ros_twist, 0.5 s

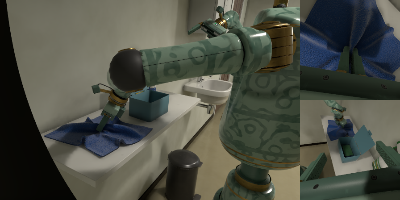R 346 -203 356, 42 78 -46, 87 -22 44, 110. L 532 262 25, 41 22 -88, 48 -88 1, 6. Camera 20 814 393, 46 -83 -32, -86 -50 6

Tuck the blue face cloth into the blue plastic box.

right_twist: {linear: {x: 0.000, y: 0.000, z: 0.000}, angular: {x: 0.00, y: 0.00, z: 0.00}}
right_gripper: {position: 0.110}
left_twist: {linear: {x: -0.007, y: -0.023, z: 0.202}, angular: {x: 0.00, y: -0.01, z: -0.46}}
left_gripper: {position: 0.004}
